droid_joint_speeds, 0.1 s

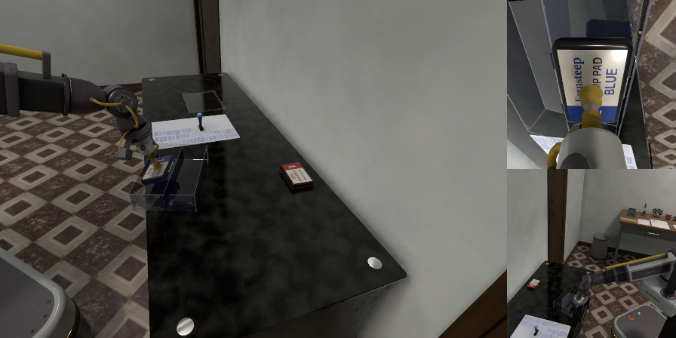R joints -62 71 51 51 -11 -58 117, 353 514 50, 25 14 -96, -73 -62 -28, 0. Torso joints 405. Camera 825 97 471, -33 74 -58, 90 43 3

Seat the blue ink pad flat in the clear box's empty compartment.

[0.03, -0.07, 0.013, 0.013, 0.08, 0.01, -0.06, 1.00, 0.000]
